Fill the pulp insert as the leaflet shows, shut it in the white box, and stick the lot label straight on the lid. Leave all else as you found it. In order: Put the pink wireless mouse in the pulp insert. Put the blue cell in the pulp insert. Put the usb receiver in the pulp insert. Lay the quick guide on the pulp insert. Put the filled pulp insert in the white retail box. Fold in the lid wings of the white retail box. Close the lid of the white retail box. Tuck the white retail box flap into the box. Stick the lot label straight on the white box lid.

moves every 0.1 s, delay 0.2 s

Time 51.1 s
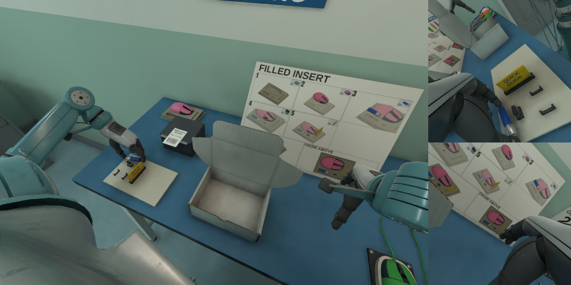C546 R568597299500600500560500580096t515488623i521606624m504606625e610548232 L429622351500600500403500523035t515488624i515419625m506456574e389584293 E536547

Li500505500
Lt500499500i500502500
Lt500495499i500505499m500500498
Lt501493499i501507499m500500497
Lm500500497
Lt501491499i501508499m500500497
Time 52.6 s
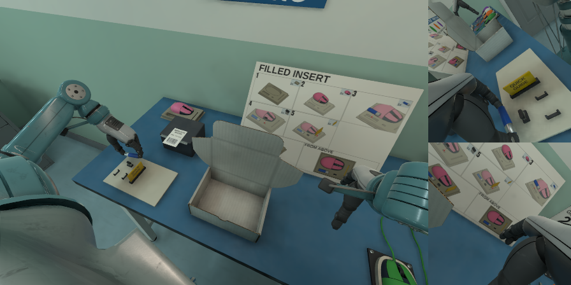C546 R568597299500600500560500580096t515488623i521606624m504606625e610548232 L429615352500600500402500519029t515484624i515423625m506456565e389583294 E536547

L506477517500469500500m500499499
L507481519500468499500
L508485521500469499500
L509489524500469500500
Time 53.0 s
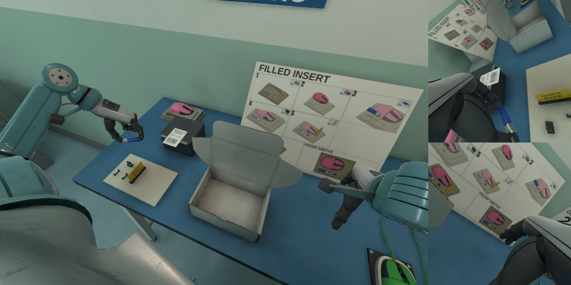C546 R568597299500600500560500580096t515488623i521606624m504606625e610548232 L432603357499600500402499480029t515484624i515423625m506456563e388582294 E536547

L510493526500468500500
L510497527501468500500
L511499528501469500500
L511499528500469500500
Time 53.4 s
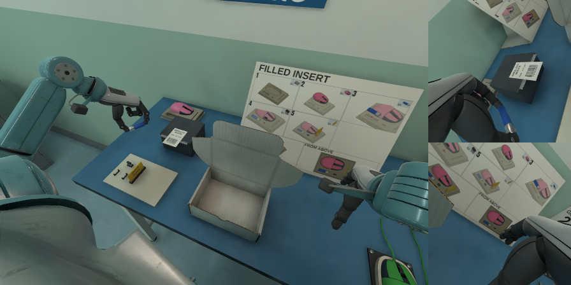C546 R568597299500600500560500580096t515488623i521606624m504606625e610548232 L435598367500600499422499438030t515484624i515423625m506455563e389581297 E536547

L511500529501468500500
L511501529501468500500
L511501529500469500500
L511500529500469500500
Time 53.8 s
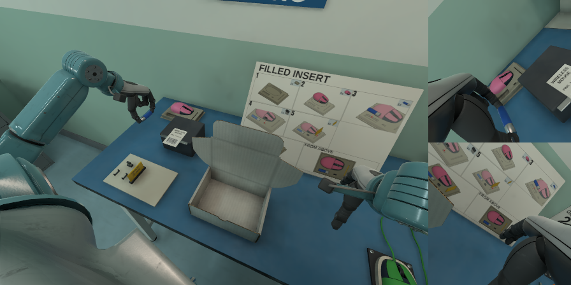C546 R568597299500600500560500580096t515488623i521606624m504606625e610548232 L440598380500600499459499409030t515484624i515423625m506455563e391578304 E536547

L510502529501468500500
L508504528501468500500
L508506526501468500500
L509510523500468500500
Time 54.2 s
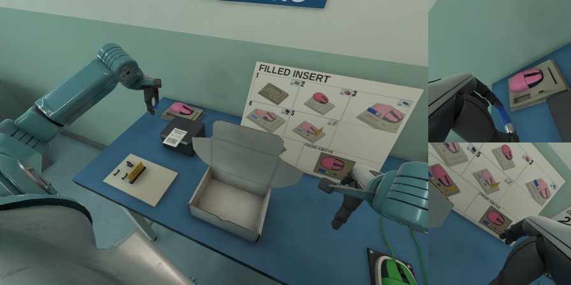C546 R568597299500600500560500580096t515488623i521606624m504606625e610548233 L445598394500600500510500400030t515484624i515423625m506455563e400570320 E536547

L509515520500468500500
L508520518500469501500
L507523515500469501500
L506526513500469501500
